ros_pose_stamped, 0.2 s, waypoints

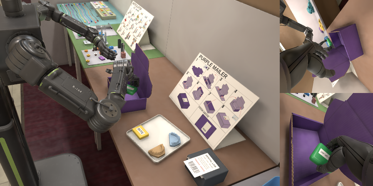R 493 -43 113, 0 0 -100, 75 66 0, 56, tips 13 4 104, 18 72 105, 3 73 106, -10 73 102, -23 74 92. L 497 217 170, 81 -48 -35, 51 86 0, 44, tips 13 -11 105, 18 -67 105, 3 -68 106, -11 -69 102, -23 -69 92. Base. Camera 134 -950 807, 34 73 -59, 92 -38 6
right_pose: {position: {x: 0.4933, y: -0.0435, z: 0.1129}, orientation: {x: -0.412, y: -0.911, z: 0.002, w: 0.001}}
right_gripper: {position: 0.0557}
right_thumb: {thumb_x: 0.0125, thumb_y: 0.0043, thumb_z: 0.1043}
right_index: {index_x: 0.0178, index_y: 0.0722, index_z: 0.1052}
right_middle: {middle_x: 0.0031, middle_y: 0.0729, middle_z: 0.1055}
right_ring: {ring_x: -0.0105, ring_y: 0.0726, ring_z: 0.1020}
right_little: {little_x: -0.0230, little_y: 0.0741, little_z: 0.0920}
left_pose: {position: {x: 0.4969, y: 0.2167, z: 0.1695}, orientation: {x: 0.216, y: 0.792, z: -0.151, w: 0.551}}
left_gripper: {position: 0.0437}
left_thumb: {thumb_x: 0.0128, thumb_y: -0.0113, thumb_z: 0.1045}
left_index: {index_x: 0.0180, index_y: -0.0674, index_z: 0.1055}
left_middle: {middle_x: 0.0033, middle_y: -0.0676, middle_z: 0.1055}
left_ring: {ring_x: -0.0106, ring_y: -0.0687, ring_z: 0.1025}
left_little: {little_x: -0.0228, little_y: -0.0694, little_z: 0.0916}
base: {forward: 0.0000, left: 0.0000, turn_left: 0.000}

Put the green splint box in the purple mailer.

right_pose: {position: {x: 0.4973, y: -0.0219, z: 0.0586}, orientation: {x: -0.395, y: -0.919, z: 0.000, w: -0.001}}
right_gripper: {position: 0.0409}
right_thumb: {thumb_x: 0.0119, thumb_y: 0.0217, thumb_z: 0.1033}
right_index: {index_x: 0.0177, index_y: 0.0620, index_z: 0.1049}
right_middle: {middle_x: 0.0031, middle_y: 0.0695, middle_z: 0.1046}
right_ring: {ring_x: -0.0103, ring_y: 0.0696, ring_z: 0.1020}
right_little: {little_x: -0.0232, little_y: 0.0752, little_z: 0.0917}
left_pose: {position: {x: 0.4968, y: 0.2166, z: 0.1696}, orientation: {x: 0.216, y: 0.791, z: -0.151, w: 0.552}}
left_gripper: {position: 0.0439}
left_thumb: {thumb_x: 0.0128, thumb_y: -0.0110, thumb_z: 0.1045}
left_middle: {middle_x: 0.0033, middle_y: -0.0674, middle_z: 0.1058}
left_ring: {ring_x: -0.0106, ring_y: -0.0685, ring_z: 0.1025}
left_little: {little_x: -0.0228, little_y: -0.0690, little_z: 0.0920}
base: {forward: 0.0000, left: 0.0001, turn_left: 0.000}
